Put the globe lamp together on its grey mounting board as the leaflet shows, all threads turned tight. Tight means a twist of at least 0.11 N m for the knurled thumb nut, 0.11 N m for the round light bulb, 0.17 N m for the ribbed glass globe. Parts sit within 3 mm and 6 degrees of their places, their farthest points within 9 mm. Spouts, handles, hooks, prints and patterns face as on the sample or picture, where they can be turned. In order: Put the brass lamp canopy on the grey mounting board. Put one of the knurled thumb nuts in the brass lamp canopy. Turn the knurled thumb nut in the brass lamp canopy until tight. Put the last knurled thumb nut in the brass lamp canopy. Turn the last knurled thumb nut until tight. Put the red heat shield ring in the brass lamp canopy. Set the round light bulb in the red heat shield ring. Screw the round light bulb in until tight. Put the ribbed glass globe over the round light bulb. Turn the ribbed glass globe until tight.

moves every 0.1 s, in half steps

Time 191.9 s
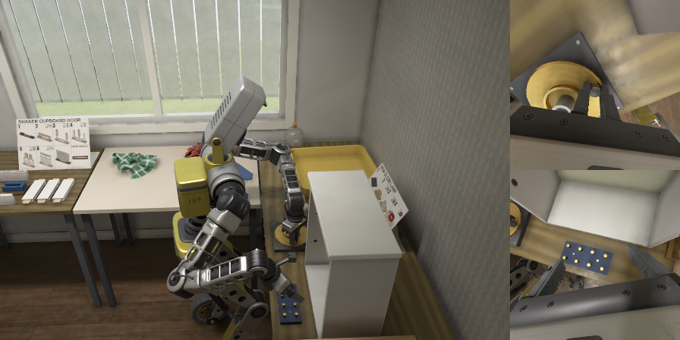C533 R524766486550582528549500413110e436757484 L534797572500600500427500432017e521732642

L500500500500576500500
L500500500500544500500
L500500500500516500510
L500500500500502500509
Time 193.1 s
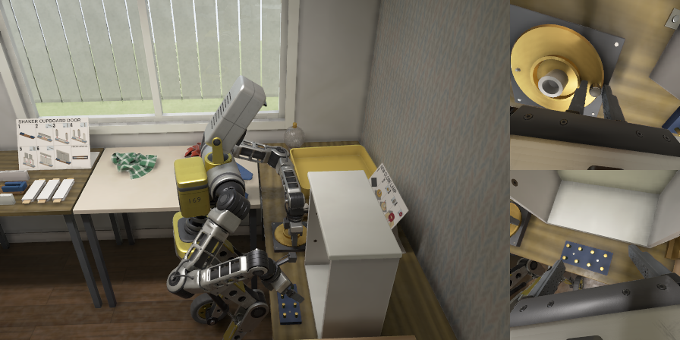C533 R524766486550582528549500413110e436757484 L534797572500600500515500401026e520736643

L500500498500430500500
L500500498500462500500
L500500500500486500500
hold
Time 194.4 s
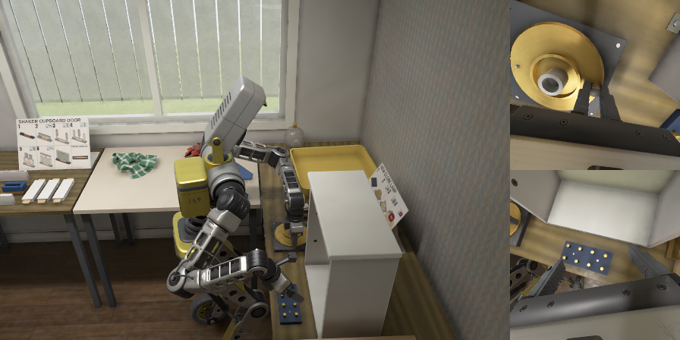C533 R524766486550582528549500413110e436757484 L534797572500600500508500400017e520736643

L500500500500514500500
hold
hold
L500500500500546500500
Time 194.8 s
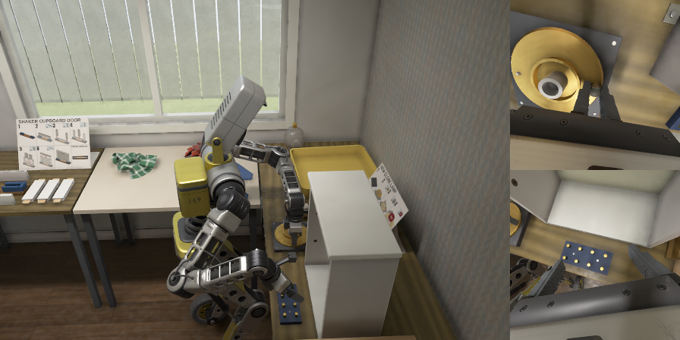C533 R524766486550582528549500413110e436757484 L534797572500600500501500400017e520736643

L500500500500592500500
L500500500500610500500
L500500500500610500500
L500500500500596500500
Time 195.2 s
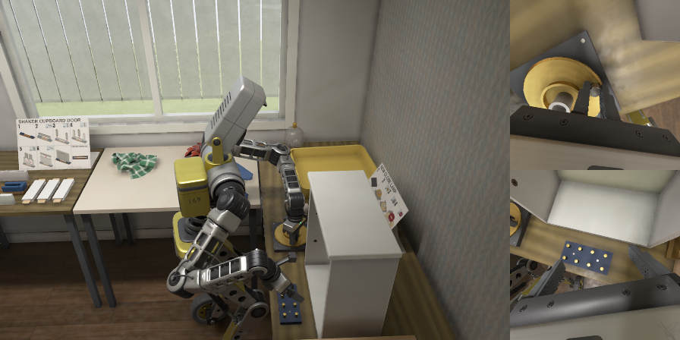C533 R524766486550582528549500413110e436757484 L534797572500600500434500425017e521732642

L500500500500576500500
L500500500500544500500
L500500500500516500510
L500500500500504500509
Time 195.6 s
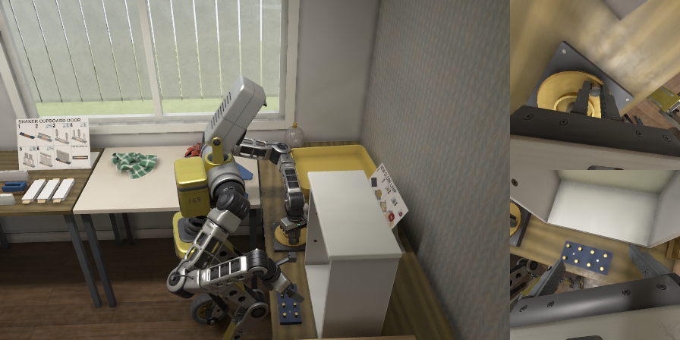C533 R524766486550582528549500413110e436757484 L534797572500600500412500453027e521731642

hold
hold
L500500500500492500500
L500500500500454500500
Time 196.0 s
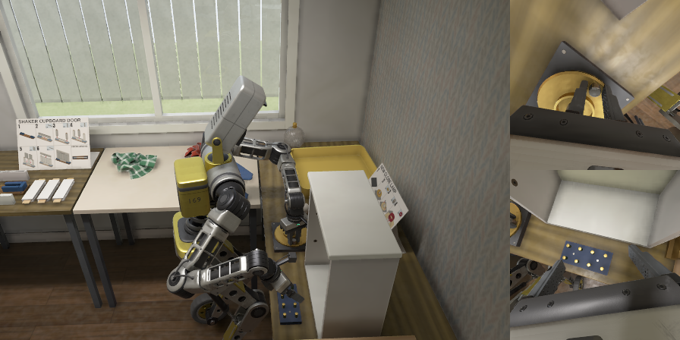C533 R524766486550582528549500413110e436757484 L534797572500600500412500452026e521731642

L500500500500412500500
L502500500500392500500
L500500500500388500500
L500500500500386500500
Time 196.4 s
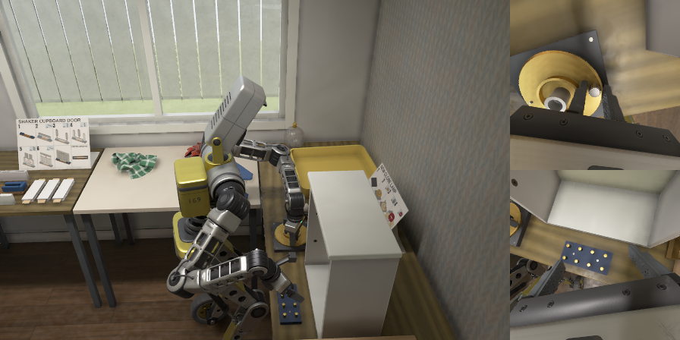C533 R524766486550582528549500413110e436757484 L534796572500600500466500406026e520734642

L500500500500390500500
L500500500500408500500
L500500500500430500500
L500500500500460500500
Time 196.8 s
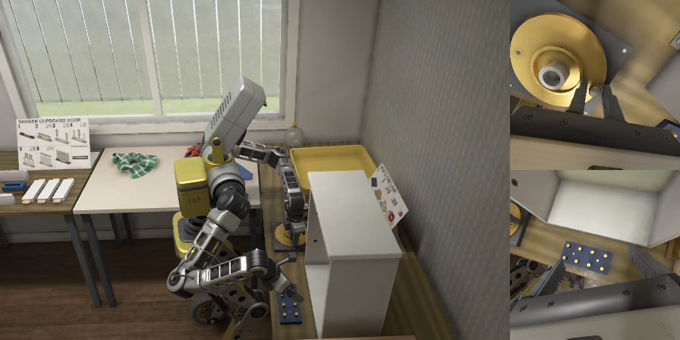C533 R524766486550582528549500413110e436757484 L534796572500600500533500406026e519737643

hold
L500500500
L500500500500502500484
hold
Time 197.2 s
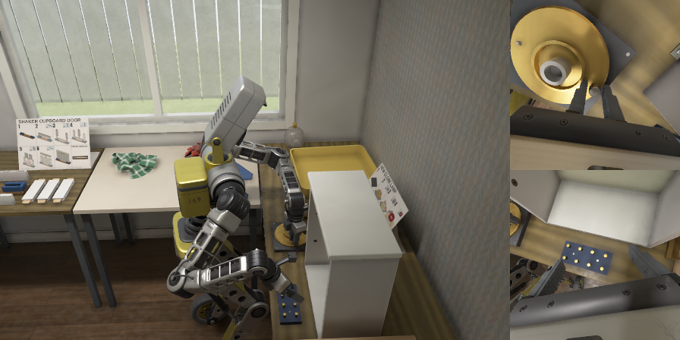C533 R524766486550582528549500413110e436757484 L534796572500600500539500408026e519737643

hold
hold
L500500500500506500500
L500500500500534500500
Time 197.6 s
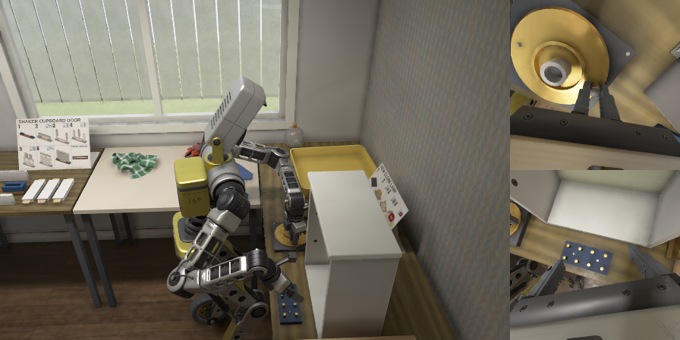C533 R524766486550582528549500413110e436757484 L534796572500600500535500406016e519737643

L500500500500560500500
L500500500500556500500
L500500500500536500500
L500500500500518500500
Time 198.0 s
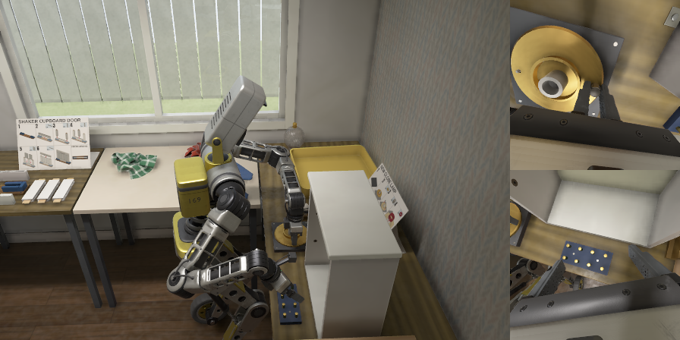C533 R524766486550582528549500413110e436757484 L534796572500600500503500400016e520735643

hold
hold
L500500500500502500510
L500500500500502500509
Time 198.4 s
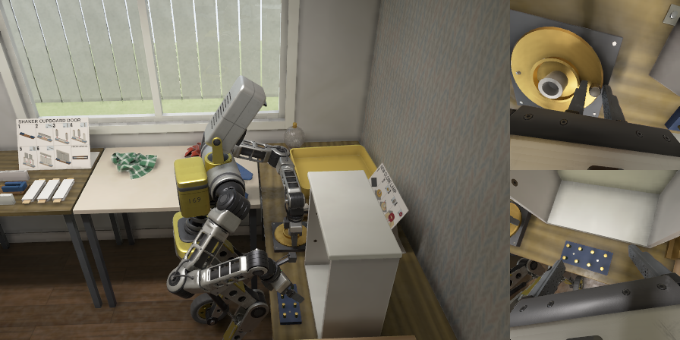C533 R524766486550582528549500413110e436757484 L534796572500600500502500400025e520735643

L500498500
L500484500
L500466504
L499454518502494500500
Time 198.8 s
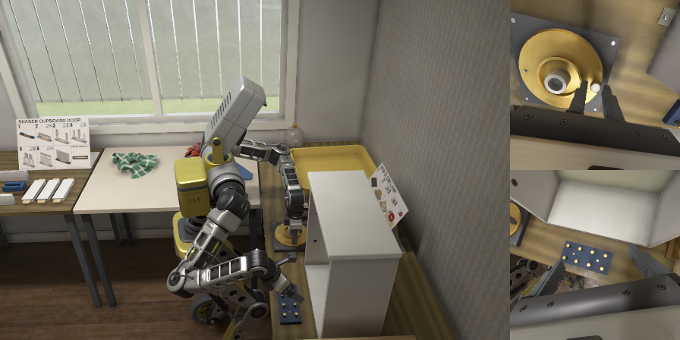C533 R524766486550582528549500413110e436757484 L534792573500600500502500400025e520734643

L497452538502488500500
L497458570502484502500
L496468596502484502500
L494480608502486502500
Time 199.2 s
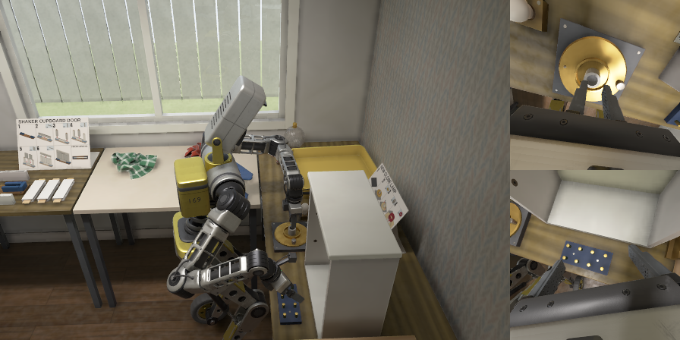C533 R524766486550582528549500413110e436757484 L533783589499600501513501401025e519729656

L494490610502488502500
L494498612502490502500
L494502612502492500511
L494506612500492500500
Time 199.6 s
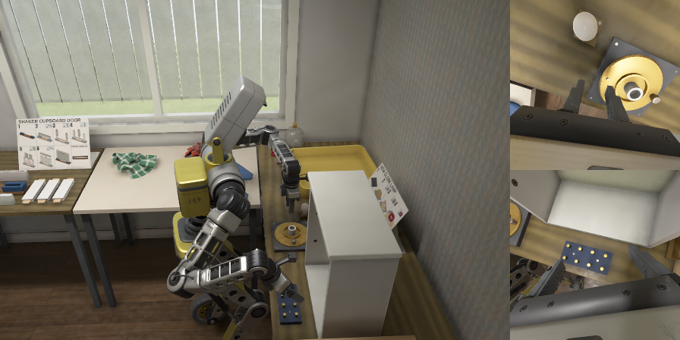C533 R524766486550582528549500413110e436757484 L531783613499600502520502402036e510728678

L494508612500492502500
L494510612502494502500
L494510610502496500500
L494512610500496500500
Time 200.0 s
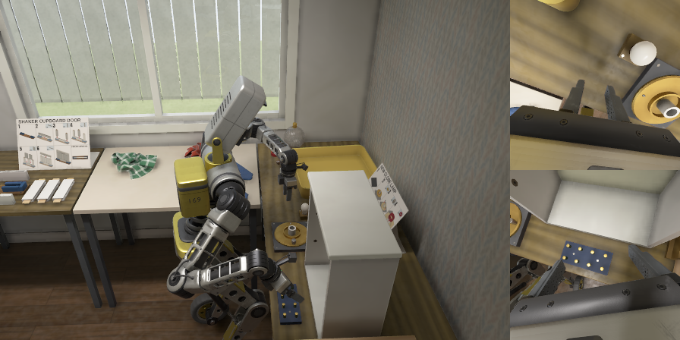C533 R524766486550582528549500413110e436757484 L530785637499600502524502403036e494726695

L496512610500494500500
L496512612
L496512612502496500500
L494514610500496500500
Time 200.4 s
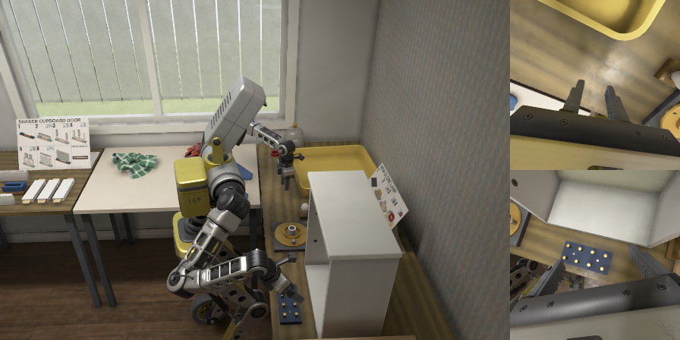C533 R524766486550582528549500413110e436757484 L529788661498600502528502404036e477724705

L494514610500496500500
L494512610500496500500
L496512610
L496512612500498498500
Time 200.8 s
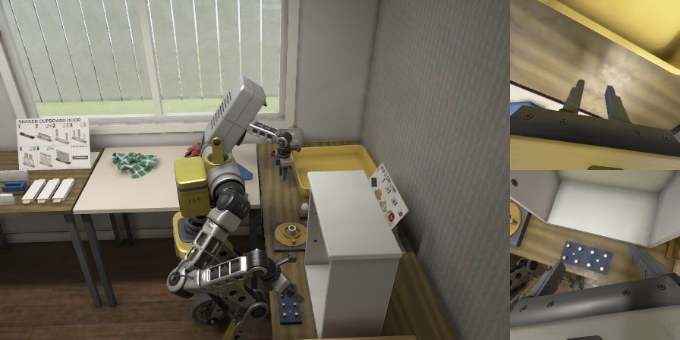C533 R524766486550582528549500413110e436757484 L528791685498600501530502405036e463723709

L494512612500498498500
L494510610
L496510610500498500500
L496510612
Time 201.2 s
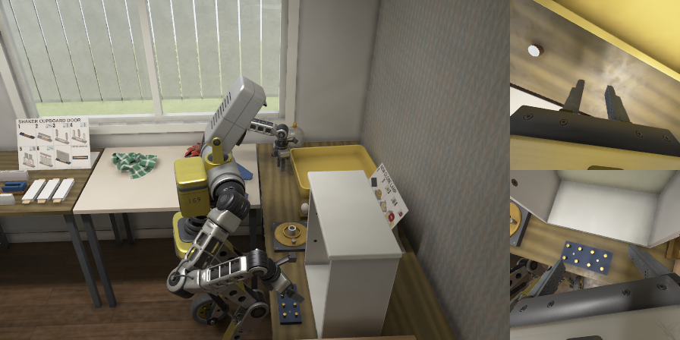C533 R524766486550582528549500413110e436757484 L526793710499600501531501405036e457722710

L496508610500498498500
L496506606
L496504598e516494499
L497502574500500500500e516498497
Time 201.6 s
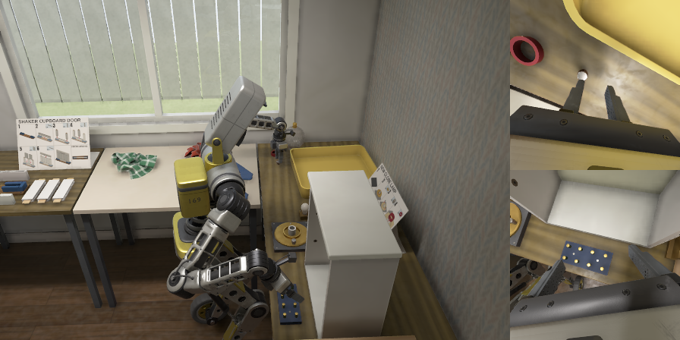C533 R524766486550582528549500413110e436758484 L525794731500600500532500405036e458722710

L498498550e510502498
L497502524
hold
L502500500
hold
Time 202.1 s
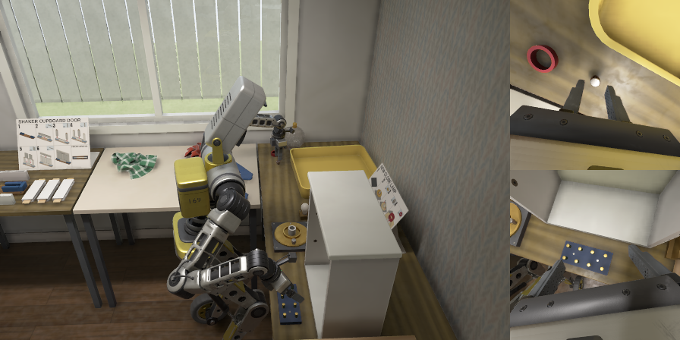C533 R524766486550582528549500413110e436758484 L525794736500600500532500405036e460722710

hold
L500510498
L500522498
L500532500
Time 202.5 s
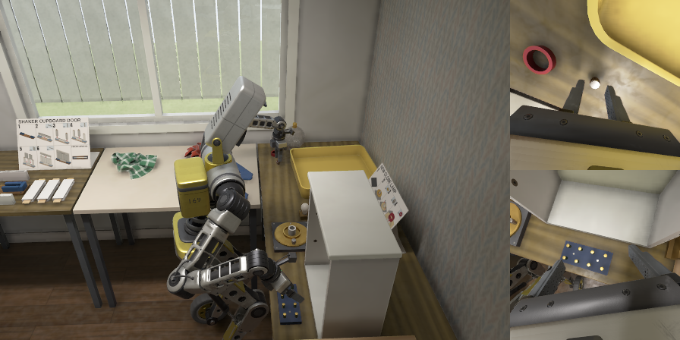C533 R524766486550582528549500413110e436758484 L525797736500600500532500405036e460723710

L500536500
L500530500
L500520500
L500510500
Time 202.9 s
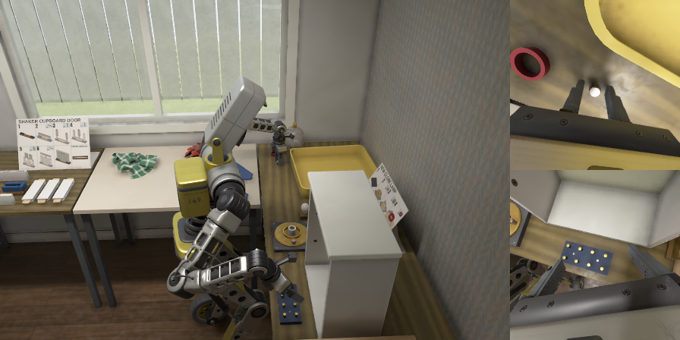C533 R524766486550582528549500413110e436758484 L525803736500600500532500405036e462725709

hold
hold
L500500500500500498473
hold
L500500500500500500500
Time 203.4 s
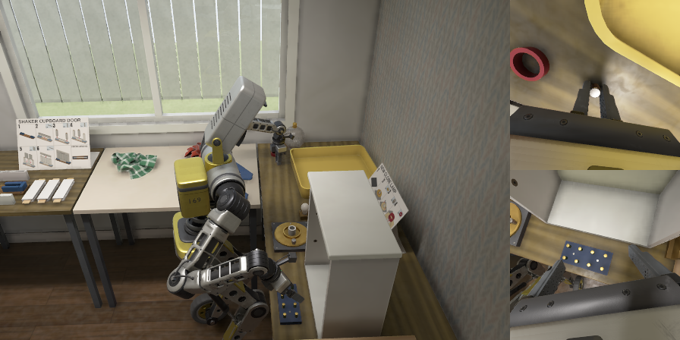C533 R524766486550582528549500413110e436758484 L525803736500600500532500405017e462725709

hold
hold
hold
L500484500
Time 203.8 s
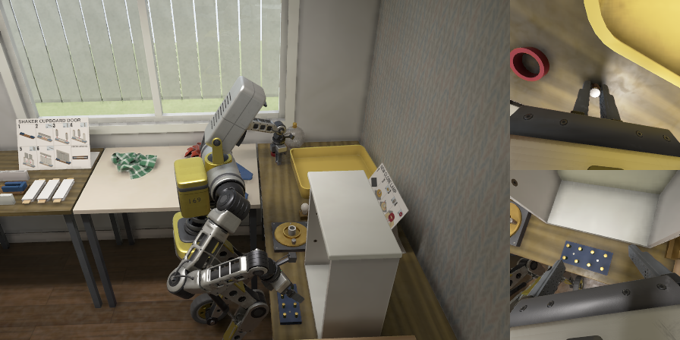C533 R524766486550582528549500413110e436758484 L525803736500600500532500405017e462725709

L500468494500498500500
L501464476500488500500
L502468452500478500500
L503472424500472500500
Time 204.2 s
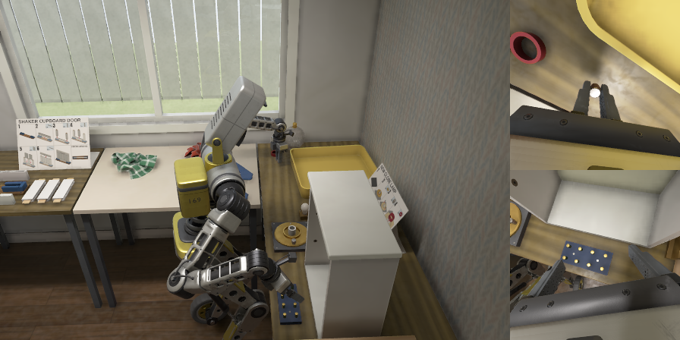C533 R524766486550582528549500413110e436758484 L525795729500600501542501409017e459722710

L504476402498470500500
L506478392498470500500
L506480392500472500500
L506484390500474500500
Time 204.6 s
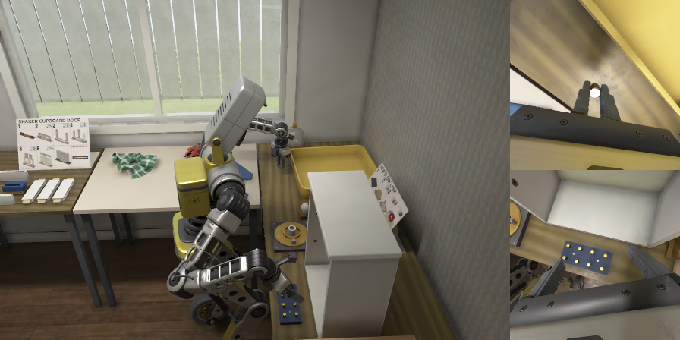C533 R524766486550582528549500413110e436758484 L527791706500600501560501420017e456721711

L506486388498474500500e522500497
L506488390498476502500e528496497
L506488390498476502500
L506490390500476500500
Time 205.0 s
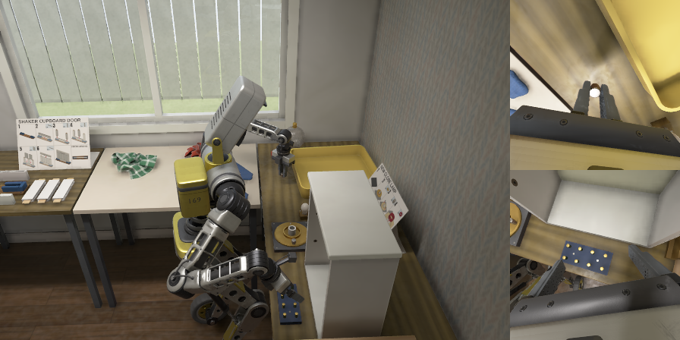C533 R524766486550582528549500413110e436757484 L528788682500600500574500432017e462721710

L506492388500478500500
L506492388498478500500
L506492390498478500500
L506492390500476500500
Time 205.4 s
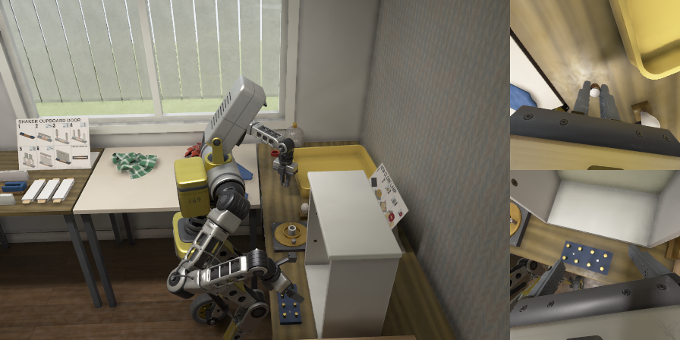C533 R524766486550582528549500413110e436758484 L530786658500600500583500445017e474724706

L506494388500476500500
L506496388500476500500e580512455
L506498388498476500500e580512447
L506498390498474500500e578514439
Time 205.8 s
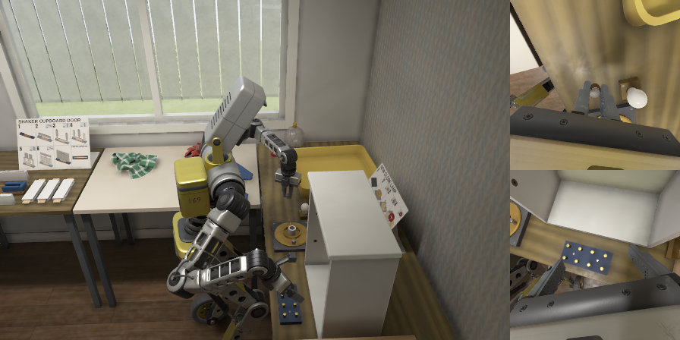C533 R524766486550582528549500413110e436757484 L531786633500600500592500461017e491727697

L506500390500472500500
L506504390500470500500
L506506394500468500500
L505510410498470500500
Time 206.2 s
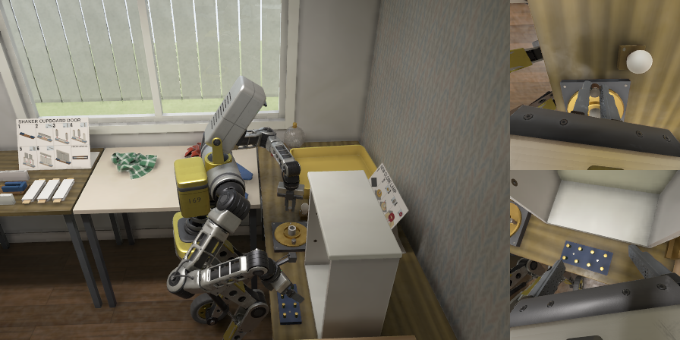C533 R524766486550582528549500413110e436757484 L532786610500600501598500482017e507732680

L503512432498474498500
L503520462500482498500
L501522486500492500500
L500516498
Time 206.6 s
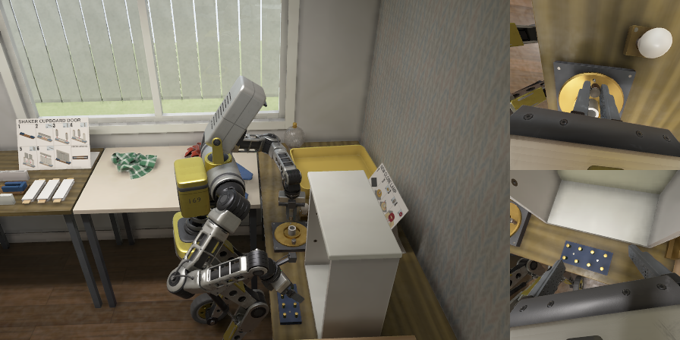C533 R524766486550582528549500413110e436757484 L533790603500600500600500493017e511735672

hold
hold
hold
L500512500
L500522500
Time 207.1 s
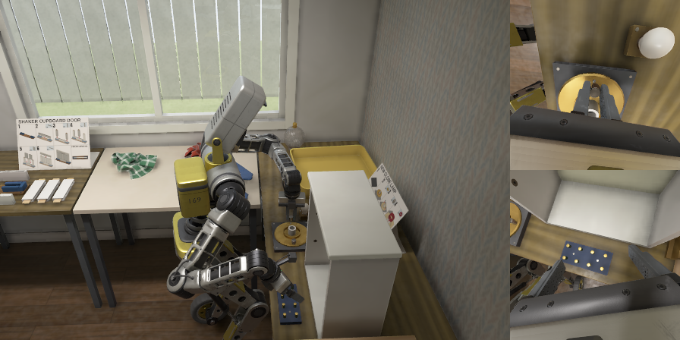C533 R524766486550582528549500413110e436757484 L533792603500600500600500493017e511736672

L498524500
L500518500
L500512500
hold
